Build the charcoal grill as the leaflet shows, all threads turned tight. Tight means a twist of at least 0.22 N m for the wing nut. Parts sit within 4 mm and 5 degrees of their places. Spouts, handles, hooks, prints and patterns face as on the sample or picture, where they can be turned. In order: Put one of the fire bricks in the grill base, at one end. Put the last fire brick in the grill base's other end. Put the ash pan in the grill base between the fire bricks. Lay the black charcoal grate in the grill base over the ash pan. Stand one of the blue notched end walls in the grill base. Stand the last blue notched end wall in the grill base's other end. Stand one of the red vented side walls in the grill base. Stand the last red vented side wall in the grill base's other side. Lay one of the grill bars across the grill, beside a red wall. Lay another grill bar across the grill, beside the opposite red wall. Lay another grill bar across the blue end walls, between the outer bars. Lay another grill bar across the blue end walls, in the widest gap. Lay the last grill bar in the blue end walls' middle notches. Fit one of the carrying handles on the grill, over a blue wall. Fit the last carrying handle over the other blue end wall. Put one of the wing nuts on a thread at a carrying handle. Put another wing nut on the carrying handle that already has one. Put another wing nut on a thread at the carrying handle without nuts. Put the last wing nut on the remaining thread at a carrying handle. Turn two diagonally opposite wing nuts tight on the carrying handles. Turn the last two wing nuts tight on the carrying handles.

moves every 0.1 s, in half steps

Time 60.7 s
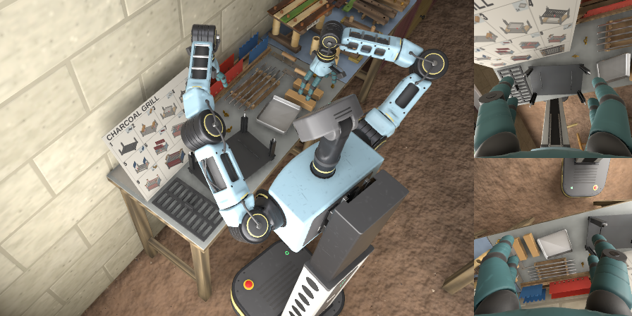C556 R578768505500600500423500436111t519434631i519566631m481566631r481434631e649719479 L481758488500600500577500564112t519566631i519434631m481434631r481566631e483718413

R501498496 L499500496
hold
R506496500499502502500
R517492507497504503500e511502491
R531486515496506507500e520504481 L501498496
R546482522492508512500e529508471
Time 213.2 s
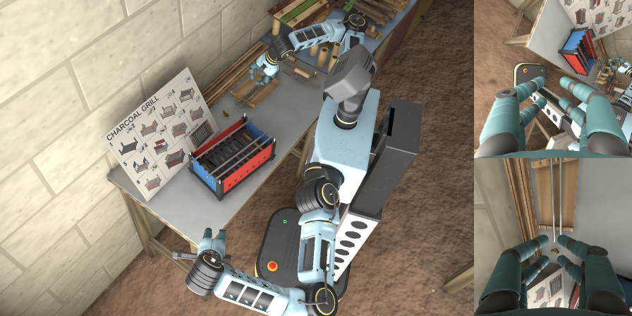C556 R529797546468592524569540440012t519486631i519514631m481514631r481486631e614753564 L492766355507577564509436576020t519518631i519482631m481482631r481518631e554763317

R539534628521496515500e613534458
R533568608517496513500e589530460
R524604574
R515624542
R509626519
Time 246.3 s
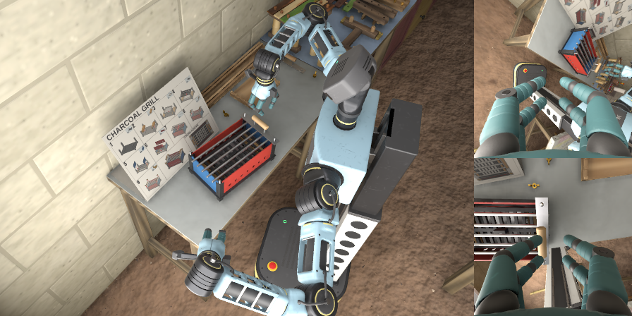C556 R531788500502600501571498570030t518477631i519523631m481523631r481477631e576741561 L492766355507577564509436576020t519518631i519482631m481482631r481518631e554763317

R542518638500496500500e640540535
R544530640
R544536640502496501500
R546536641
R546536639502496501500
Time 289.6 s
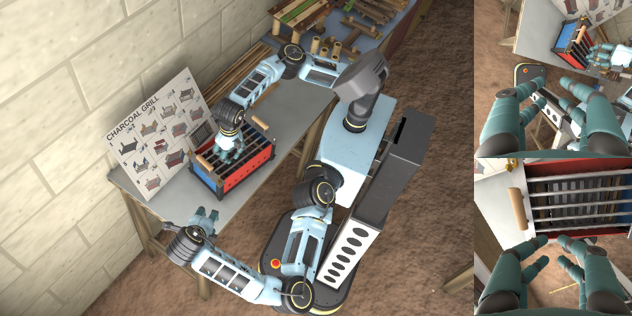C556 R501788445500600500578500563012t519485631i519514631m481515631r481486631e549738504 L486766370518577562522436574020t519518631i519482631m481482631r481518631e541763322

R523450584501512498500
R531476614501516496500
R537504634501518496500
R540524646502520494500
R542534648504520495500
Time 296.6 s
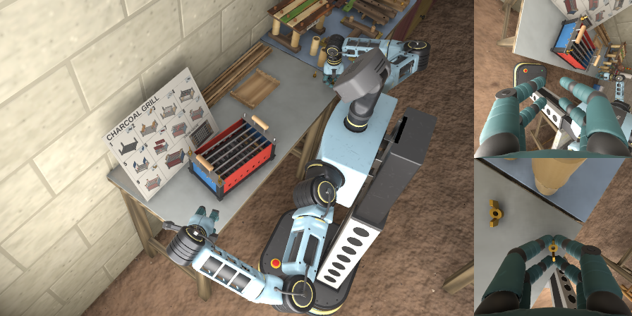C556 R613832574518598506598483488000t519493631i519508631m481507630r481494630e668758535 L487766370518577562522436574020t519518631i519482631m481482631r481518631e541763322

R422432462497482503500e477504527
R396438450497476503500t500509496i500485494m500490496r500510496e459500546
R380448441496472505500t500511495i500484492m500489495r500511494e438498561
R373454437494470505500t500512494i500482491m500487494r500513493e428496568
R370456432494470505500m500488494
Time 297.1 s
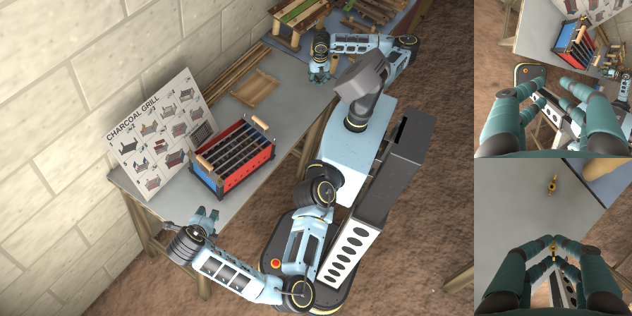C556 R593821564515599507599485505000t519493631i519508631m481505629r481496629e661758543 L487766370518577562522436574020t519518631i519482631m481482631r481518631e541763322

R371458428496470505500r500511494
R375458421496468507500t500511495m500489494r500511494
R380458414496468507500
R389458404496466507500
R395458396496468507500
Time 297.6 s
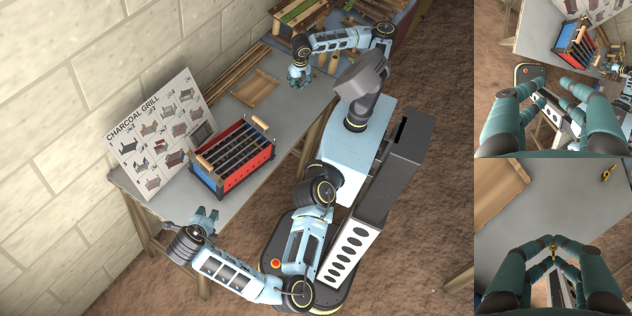C556 R569813548510599508596488526000t519493631i519508631m481505629r481496629e641755555 L486766370518577562522436574020t519518631i519482631m481482631r481518631e541763322

R405456386496468507500
R415456379496468507500e382470525
R426458371498468508500e378464516
R436458366498468506500e376462509
R447460361498468506500e373460498
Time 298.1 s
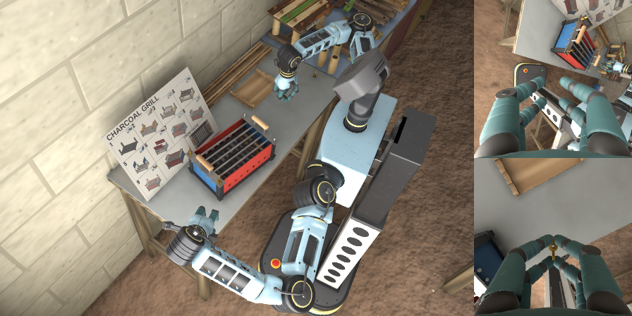C556 R553805524505600509589492545000t519493631i519508631m481506629r481496629e618750560 L486766370518577562522436574020t519518631i519482631m481482631r481518631e541763322

R457460358498470506500
R464462354498470506500
R469462351498472506500
R471464352498470506500
R473466352498472506500e366460437
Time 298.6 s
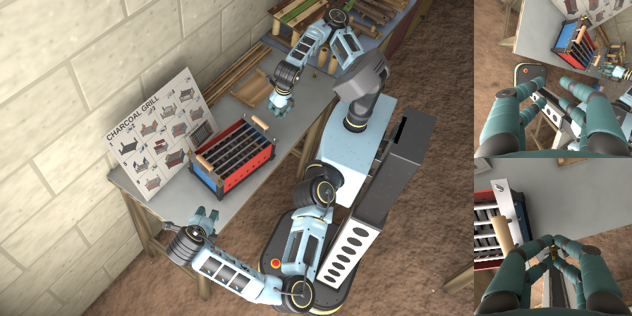C556 R546797497500600510578494562000t519493631i519508631m481506629r481495629e592742556 L486766370518577562522436574020t519518631i519482631m481482631r481518631e541763322

R475480359497472503500e376464427
R478496372497476503500
R484514406497482503500
R492526441
R498528472
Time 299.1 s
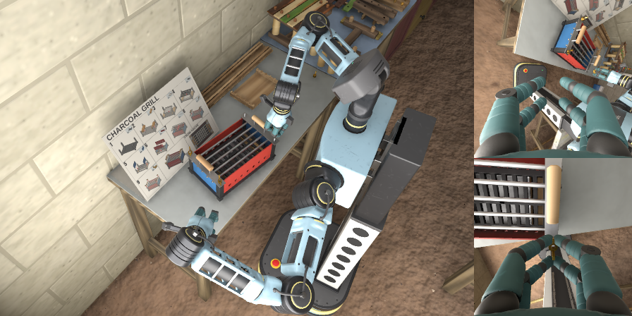C556 R542798477497600509569496572000t519493631i519508631m481506629r481495629e573738543 L486766370518577562522436574020t519518631i519482631m481482631r481518631e541763322

R501522490
R502516499
R502510501
R502508501
R502506501
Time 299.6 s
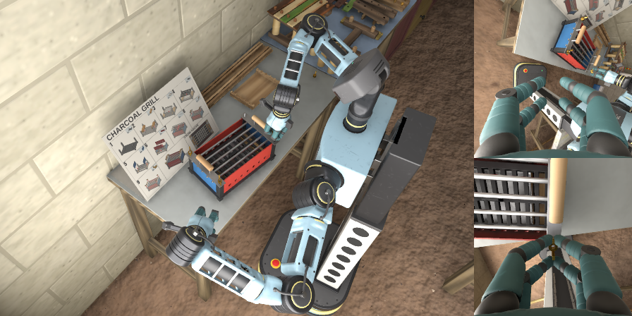C556 R542801476496600508569497572000t519493631i519508631m481505629r481496629e571739543 L486766370518577562522436574020t519518631i519482631m481482631r481518631e541763322

hold
hold
hold
hold
R502500501
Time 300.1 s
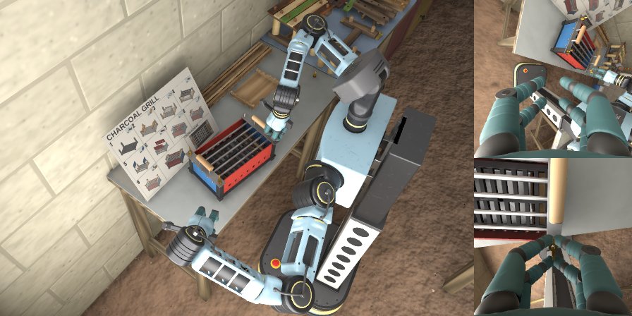C556 R542801476496600508569497572000t519493631i519508631m481505629r481496629e571739543 L486766370518577562522436574020t519518631i519482631m481482631r481518631e541763322

hold
R504500501
hold
hold
R504500501
hold
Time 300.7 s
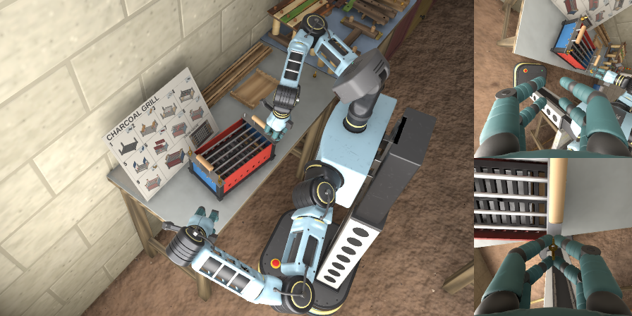C556 R542801476496600508569497572000t519493631i519508631m481506629r481495629e571739543 L486766370518577562522436574020t519518631i519482631m481482631r481518631e541763322

hold
R504500501502500501500
R504500499504500501500
R507502498505500504500
R507502496505502504500
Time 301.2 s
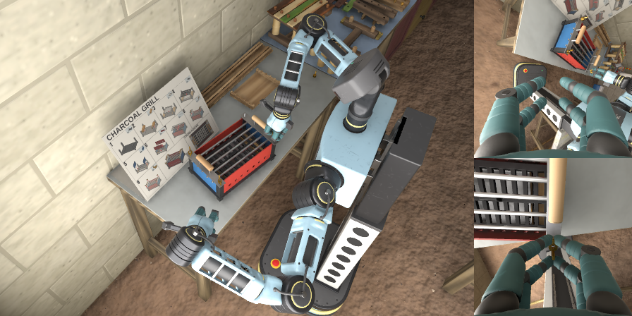C556 R543802476496599510569496572000t519493631i519508631m481506629r481495629e571739542 L486766370518577562522436574020t519518631i519482631m481482631r481518631e541763322

R507506498505502504500
R507508498
R506512500
R504514499
R504514501
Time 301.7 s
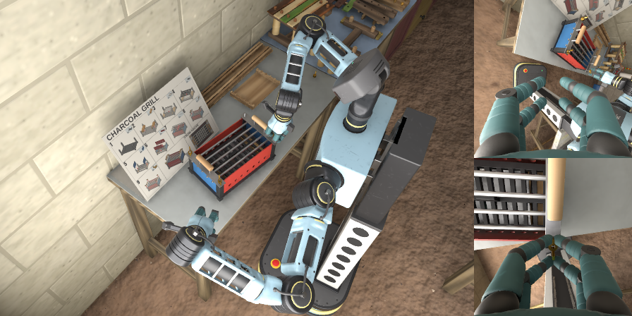C556 R543803475495599512570495571000t519493631i519508631m481506629r481495629e570739541 L486766370518577562522436574020t519518631i519482631m481482631r481518631e541763322

R502514501
R504514501
R502514501
R502510501
hold
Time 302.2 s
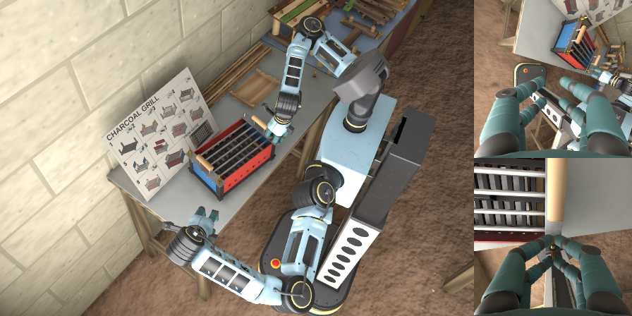C556 R543806475495599512570495571000t519493631i519508631m481505629r481496629e569740541 L486766370518577562522436574020t519518631i519482631m481482631r481518631e541763322

hold
hold
R502502501500532500500
R500502500500564500500
R498502499500604500500
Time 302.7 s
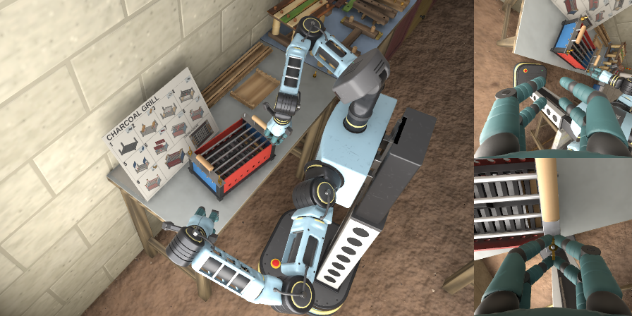C556 R543806475497599513582495558000t519493631i519508631m481506629r481496629e569740541 L486766370518577562522436574020t519518631i519482631m481482631r481518631e541763322

R498502499500622500500t500508496i500487494m500491496r500509496
R498502501500600500500t500503499i500495498m500497499r500503499
R500502500500564500500t500499500i500501500m500501500r500499500
Rt500497500i500503500m500502499r500498499
Rt500495500i500505500m500505500r500495500
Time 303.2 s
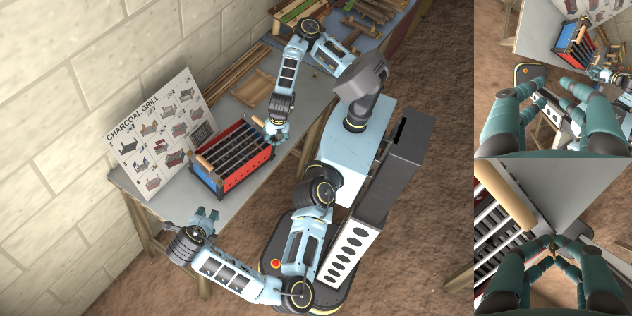C556 R542807475503599513599495510003t519490631i519510631m481508629r481494629e567741539 L486766370518577562522436574020t519518631i519482631m481482631r481518631e541763322

R503500503500504500500t500494500i500506500m500506501r500494501
Rr500494501
Rr500495501
R502498501i500500499m500502501
R502488501t499500500r500498501
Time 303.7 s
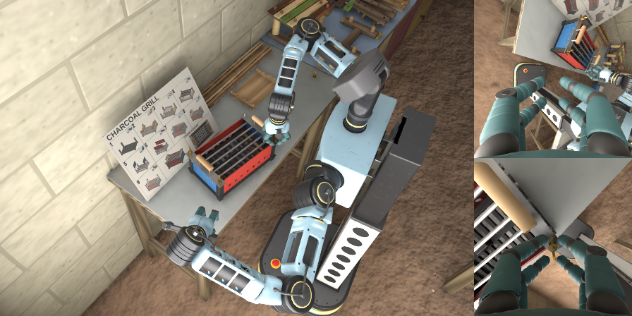C556 R543806475504599513599495509013t519485631i519515631m481513631r481487630e567741539 L486766370518577562522436574020t519518631i519482631m481482631r481518631e541763322

R504472501
R506444508
R509422519500502500500r500499500
R516422551499504502500e556468537
R525438585498508501500e585480559
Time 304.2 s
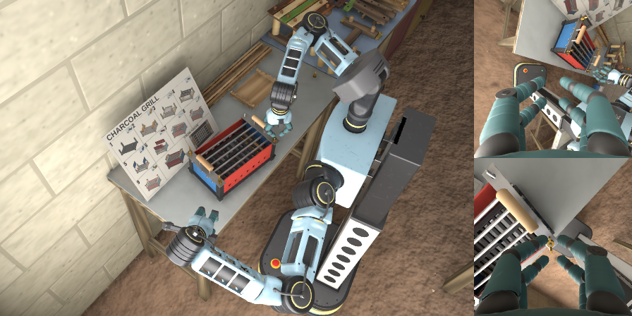C556 R544795479503599512600496508013t518485631i519514631m481514631r481485631e571737542 L486766370518577562522436573020t519518631i519482631m481482631r481518631e541763322

R533470614498510501500
R538500630498512501500
R540522639498514501500
R542534640498514501500
R544538640498514501500
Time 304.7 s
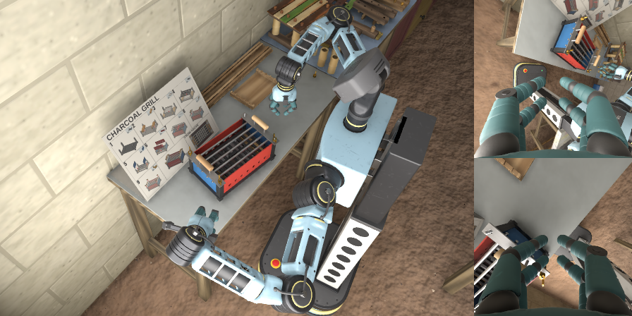C556 R550796504503600509600497500013t518485631i519514631m481514631r481485631e595740556 L486766370518577562522436573020t519518631i519482631m481482631r481518631e541763322

R546538641498514501500
R550540640499514502500
R555540639499514502500
R559540639499514502500
R562540635498514501500
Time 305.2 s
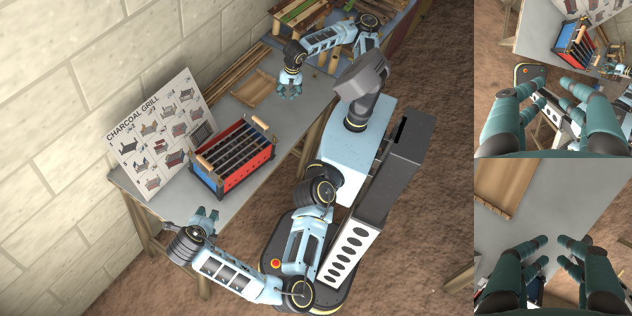C556 R558803531502600507600499491013t518485631i519514631m481514631r481485631e624750560 L486766370518577562522436573020t519518631i519482631m481482631r481518631e541763322

R564542634498516501500
R569542631498516501500
R574542630499516502500
R579542628499514502500e588522455
R582542625499514502500e578522456
